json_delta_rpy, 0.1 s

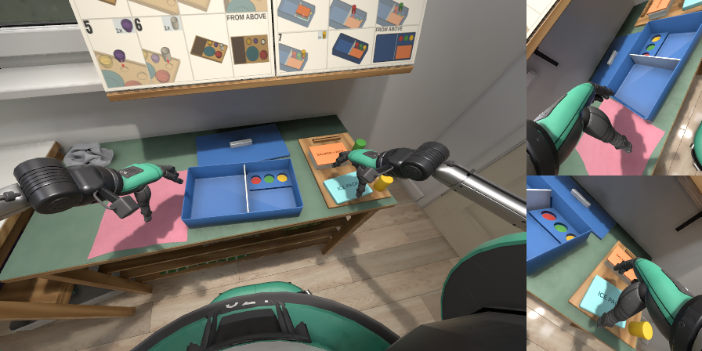R 406 -318 100, 1 1 -100, 98 20 1, 96, tips 15 -12 123, 24 106 124, 6 106 125, -10 40 66, -22 39 59. L 383 202 143, 0 0 -100, -87 50 0, 96, tips 15 12 123, 21 -106 124, 4 -106 125, -13 -107 122, -28 -104 102. Base. Head -8 49. Camera 113 -11 567, 58 -9 -81, -14 -99 1

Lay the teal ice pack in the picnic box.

{"right": {"position": {"x": -0.5, "y": -4.0, "z": -0.5}}}
